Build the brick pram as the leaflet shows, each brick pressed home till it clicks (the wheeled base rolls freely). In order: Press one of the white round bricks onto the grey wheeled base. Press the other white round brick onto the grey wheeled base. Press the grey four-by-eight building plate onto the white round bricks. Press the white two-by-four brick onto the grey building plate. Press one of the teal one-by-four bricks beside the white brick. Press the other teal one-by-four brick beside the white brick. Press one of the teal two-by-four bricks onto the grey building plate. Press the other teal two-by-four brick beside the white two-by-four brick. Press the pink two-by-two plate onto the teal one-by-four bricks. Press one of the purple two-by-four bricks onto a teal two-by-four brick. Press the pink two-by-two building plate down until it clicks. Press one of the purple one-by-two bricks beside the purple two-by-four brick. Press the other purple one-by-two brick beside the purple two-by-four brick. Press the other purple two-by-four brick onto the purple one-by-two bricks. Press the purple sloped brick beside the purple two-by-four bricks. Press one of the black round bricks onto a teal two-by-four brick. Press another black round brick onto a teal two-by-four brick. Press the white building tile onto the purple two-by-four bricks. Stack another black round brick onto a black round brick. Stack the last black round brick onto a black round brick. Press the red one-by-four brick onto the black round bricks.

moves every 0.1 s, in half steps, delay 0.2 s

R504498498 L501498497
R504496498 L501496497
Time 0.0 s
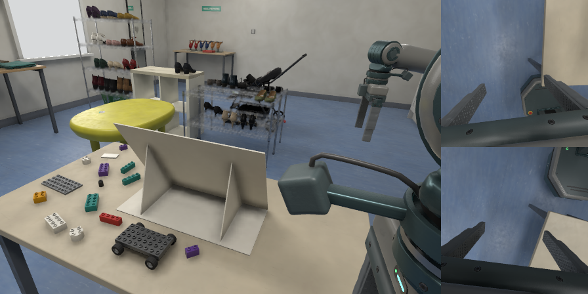C525 R628585463500600500471500404128e712532467 L533576274500600500529500596128e564523196

R504488498e497486499 L502488499e499492503
R502476499e497474499 L502478499e499480503
R502464499e497462499 L502466499e498466501
R501452497e498450501 L501454497e498456501
R503442496e497440499 L501442497e498446501
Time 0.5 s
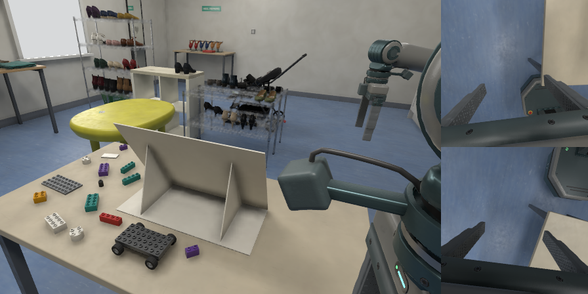C525 R628584463500600500471500404128e712531467 L533575274500600500529500596128e564522196

R503432496e499430498 L501432497e499440503
R504430498e499430498 L504430498e499440503
R504434498e499432498 L504434498e499440503
R504438498e497438499 L502440499e499444503
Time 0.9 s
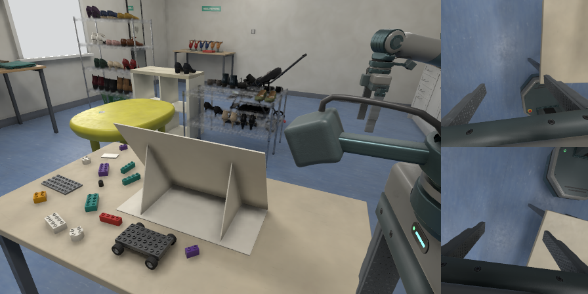C525 R628577463500600500471500404128e712523467 L533568274500600500529500596128e564514196

R502444499e497442499 L501446497e499446503
R502446499e497444499 L501448497e499450503
R502452499e498448501 L501452497e498452501
R504448498e498444501 L501448497e498450501
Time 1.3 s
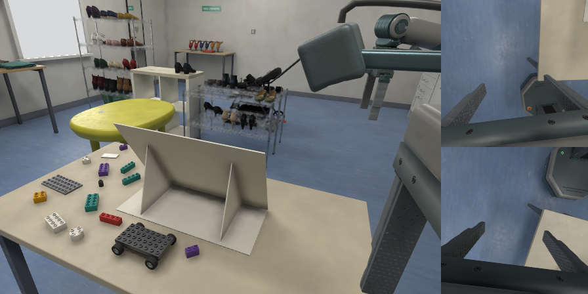C525 R628566463500600500471500404128e712513467 L533557274500600500529500596128e564505196

R503444496e498442501 L502444499e498446501
R503442496e498440501 L502442499e498444501
R503436496e497436499 L502438499e499442503
R504442498e497440499 L501442497e499446503
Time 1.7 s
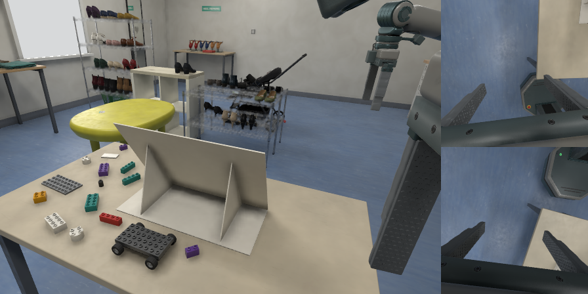C525 R628558463500600500471500404128e712505467 L533549274500600500529500596128e564497196

R504444498e497442499 L501446497e499448503
R502448499e498446501 L503448496e498450501
R502442499e497440499 L504444498e498446501
R502444499e498442501 L504444498e498446501
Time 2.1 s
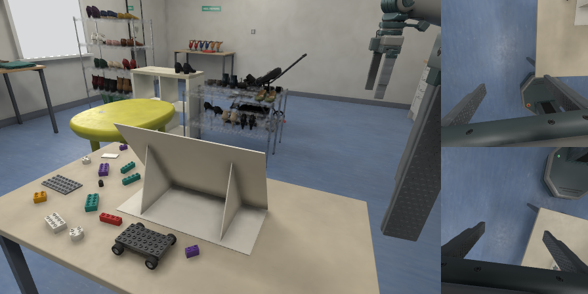C525 R628550463500600500471500404128e712496467 L533541274500600500529500596128e564488196

R503442496e497440499 L501442497e499444503
R503446496e498444501 L501446497e498448501
R503444496e497442499 L501444497e498446501
R504442498e497440499 L502444499e496446502
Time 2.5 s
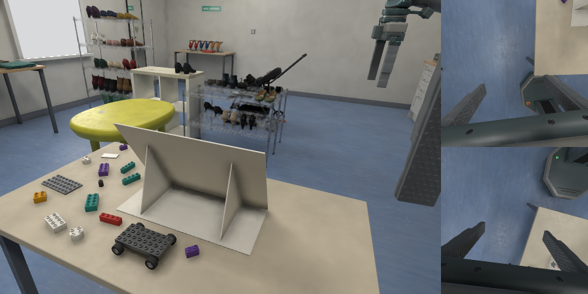C525 R628540463500600500471500404128e712487467 L533531274500600500529500596128e564479196

R504440498e497438499 L502442499e499444503
R504444498e497440499 L501444497e499448503
R504450498e498446501 L503450496e498452501
R504460498e499456503 L503460496e497454499
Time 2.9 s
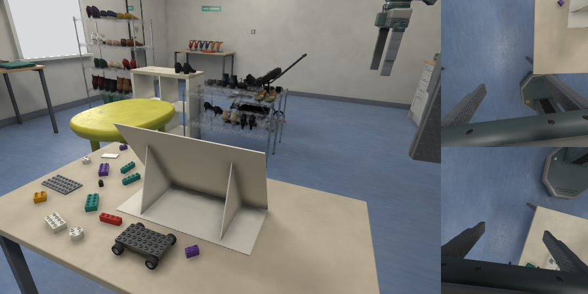C525 R628531463500600500471500404128e712478467 L533523274500600500529500596128e564470196

R503472496 L503472496
R503484496
hold
hold
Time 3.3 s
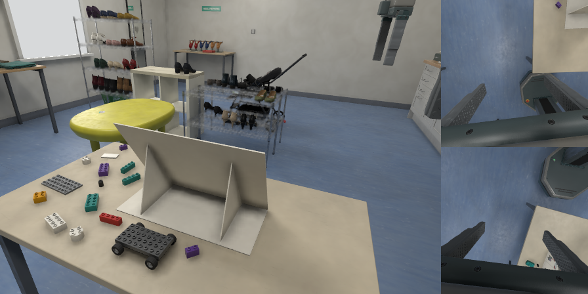C525 R628525463500600500471500404128e712471467 L533516274500600500529500596128e564463196

hold
hold
hold
L502498499 B499497502
B497492505
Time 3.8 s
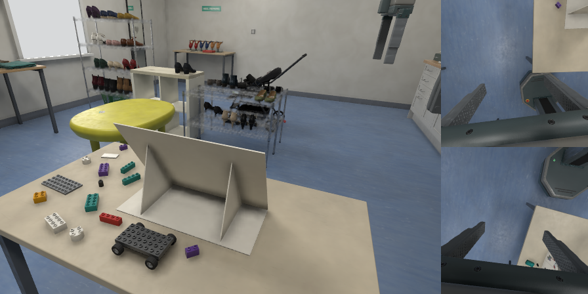C525 R628524463500600500471500404128e712471467 L533515274500600500529500596128e564462196

B495485508
B494480511
B492475513
B491470516
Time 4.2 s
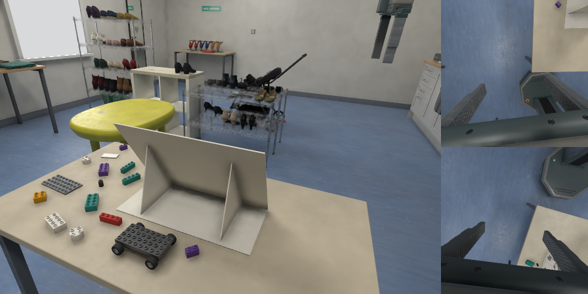C525 R628524464500600500473500404128e712471470 L535516274500600500527500596128e567462197

B489465519
B488460523
B486455525
B485450528
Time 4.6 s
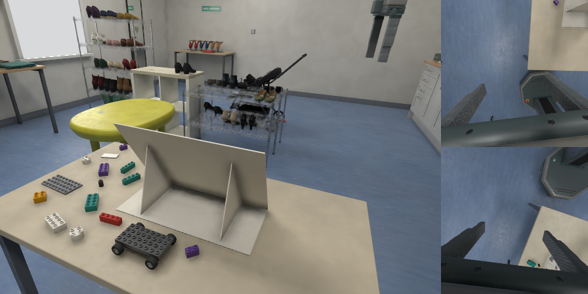C525 R627524473500600500478500403128e711471481 L545515279500600500522500597128e578462202

B484447530
B483443532
B482439533
B481436535
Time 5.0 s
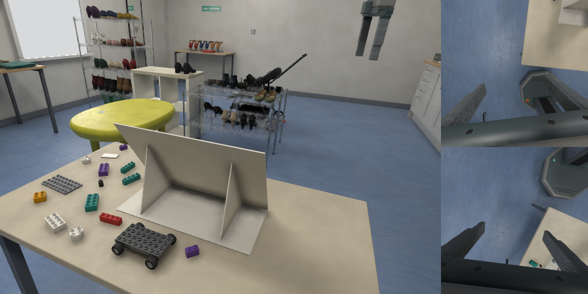C525 R626524484500600500485500401128e708471500 L557515285500600500515500599128e598462212

B481433537
B480431539
B479428540
B478427541
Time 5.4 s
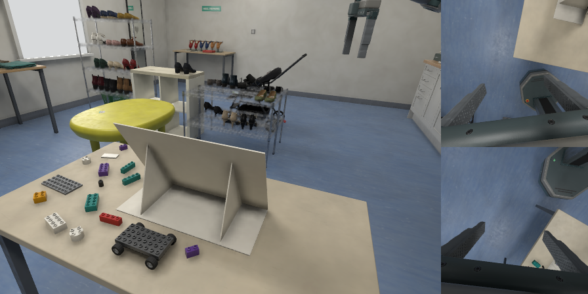C525 R622524500500600500494500400128e703471524 L573515295500600500506500600128e621462226

B478425541
B478424542
B478423542
B479424542
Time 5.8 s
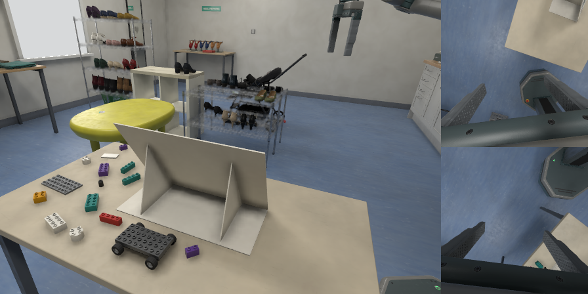C525 R616524518500600500506500400128e694471551 L592515308500600500494500600128e647462246

B479424542
B479425542
B478426541
B479427540
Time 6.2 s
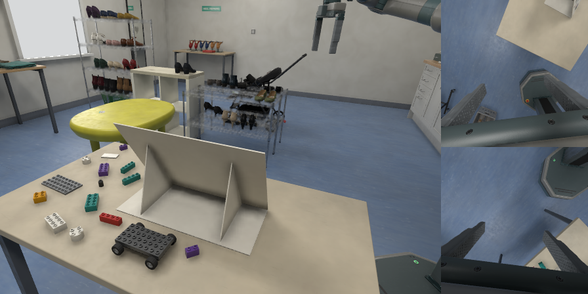C525 R607524538500600500519500402128e681470578 L610515327500600500481500598128e671462269

B479429539
B480431538
B481435536
B482437535
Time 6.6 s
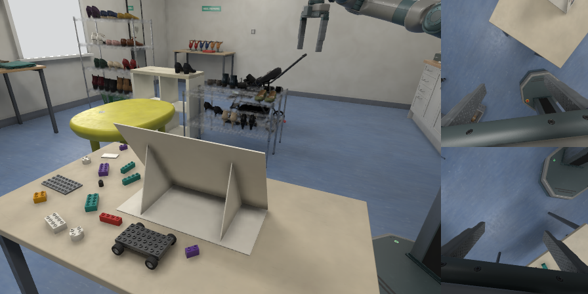C525 R598524552500600500529500404128e665470602 L623515343500600500471500596128e691462294

B482441533
B483444531
B485449529
B486453526
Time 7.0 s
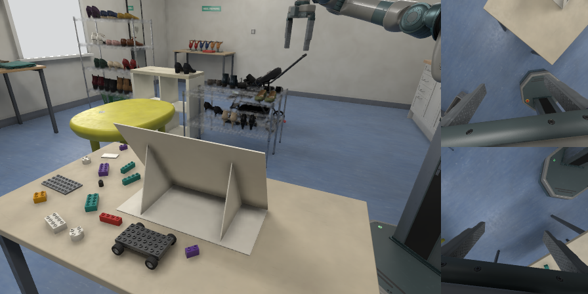C525 R586524567500600500539500408128e650470622 L634515361500600500460500592128e706462318

B487458524
B488462521
B490467519
B491472515
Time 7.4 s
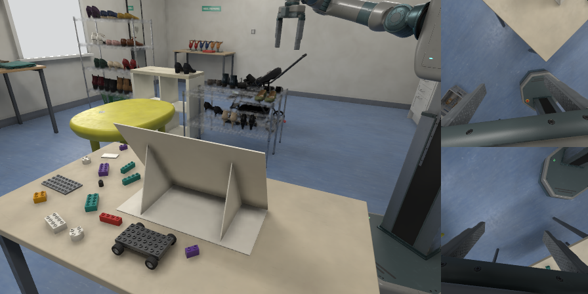C525 R578524575500600500546500411128e637470635 L641515374500600500454500589128e716462337

B493478512
B495483509
B496488507
hold
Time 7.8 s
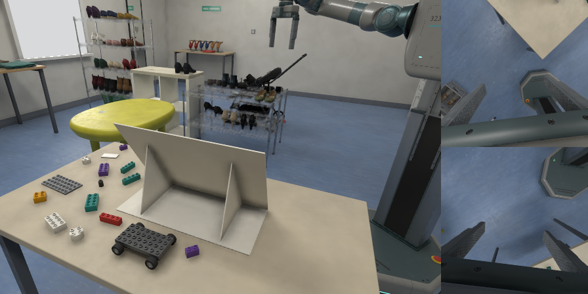C525 R573524580500600500550500413128e628470643 L644515381500600500450500587128e722462349

B500497502
B504496503
B508491506
B512486508
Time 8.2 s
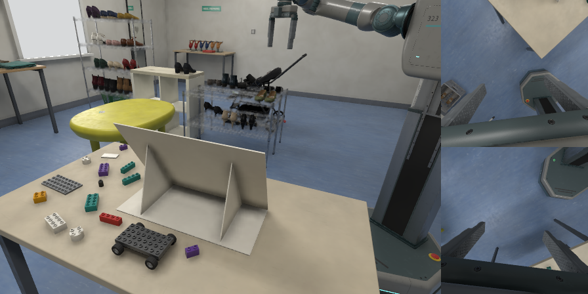C525 R572524581500600500551500414128e626470645 L645515383500600500449500586128e723462352

B516480511
B520475514
B524471517
B527467520
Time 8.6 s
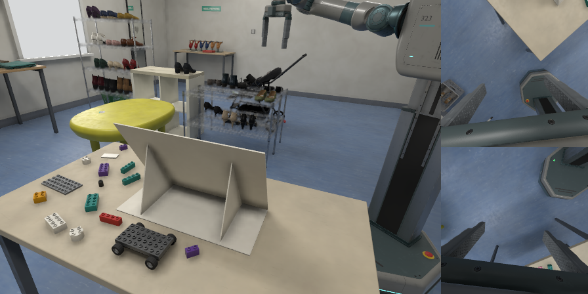C525 R562524579500600500553500415128e616470645 L641515383500600500447500585128e720462354

B530464522
B534460525
B537457526
B540453529
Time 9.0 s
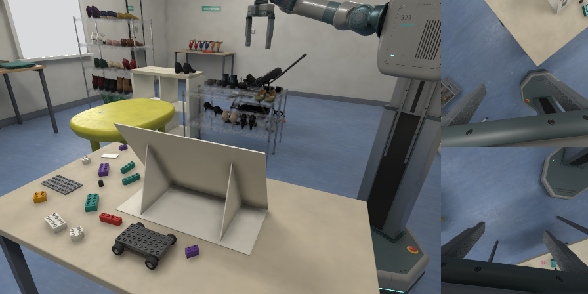C525 R542524576500600500558500418128e593470645 L631515384500600500442500582128e713462360

B542450530
B545447532
B546445533
B548444535
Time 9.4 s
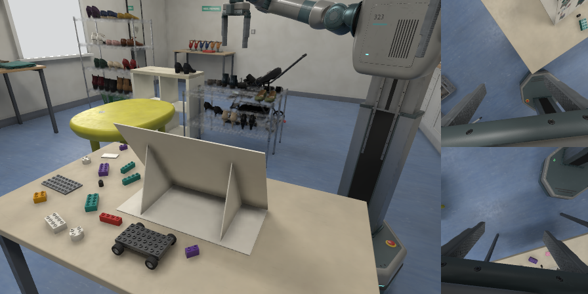C525 R513524568500600500564500423128e560470641 L618515385500600500436500577128e702462367

B549443536
B551442536
B551440536
B552440536
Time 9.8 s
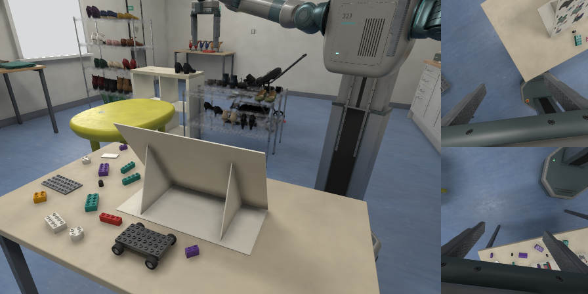C525 R480524556500600500572500430128e520470634 L602515384500600500428500570128e688462374

B551440537
B551441536
B550442536
B549443535
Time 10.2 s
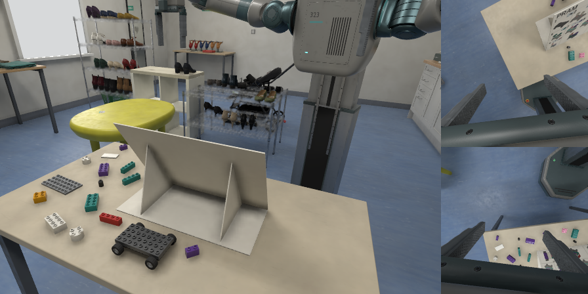C525 R450524542500600500578500437128e478470621 L588515382500600500422500563128e672462381

B547445534
B546446532
B544449531
B541451530
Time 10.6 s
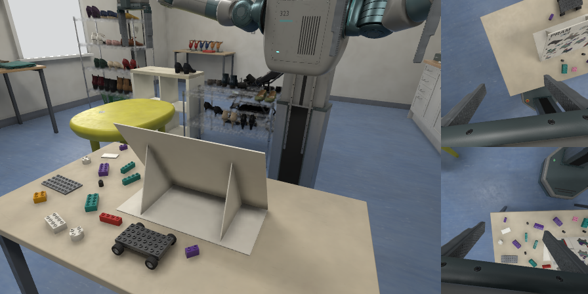C525 R416524521500600500584500446128e439470605 L570515378500600500416500554128e656462385

B538455528
B536458526
B533462523
B529465521
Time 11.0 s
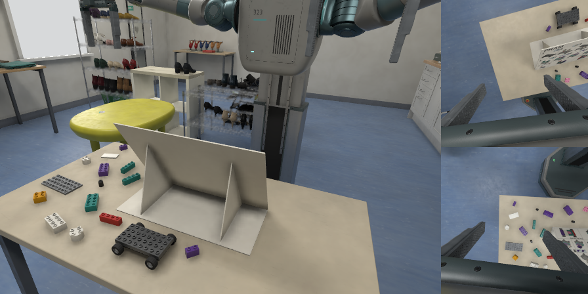C525 R392524504500600500588500453128e407471589 L558515373500600500412500547128e642462388

B525469518
B522473516
B518478513
B514483511
